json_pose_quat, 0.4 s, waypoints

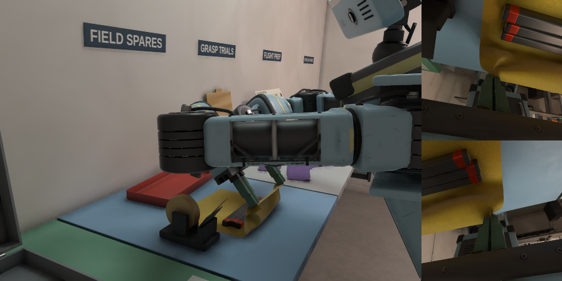R 371 -97 882, -65 0 -76, -1 -100 0, 2. L 371 101 884, -65 -1 -76, 0 -100 0, 2. Base. Camera 77 844 1199, 48 -85 -21, -87 -49 4
{"right": {"position": [0.371, -0.097, 0.882], "rotation": [0.000, -0.939, 0.003, 0.344], "gripper": 0.002}, "left": {"position": [0.371, 0.101, 0.884], "rotation": [0.003, 0.938, 0.001, -0.347], "gripper": 0.002}, "base": [0.000, 0.000, 0.000]}

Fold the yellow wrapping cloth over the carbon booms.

{"right": {"position": [0.415, -0.099, 0.868], "rotation": [-0.004, -0.885, 0.006, 0.465], "gripper": 0.000}, "left": {"position": [0.417, 0.101, 0.869], "rotation": [-0.002, 0.884, 0.003, -0.468], "gripper": 0.000}}
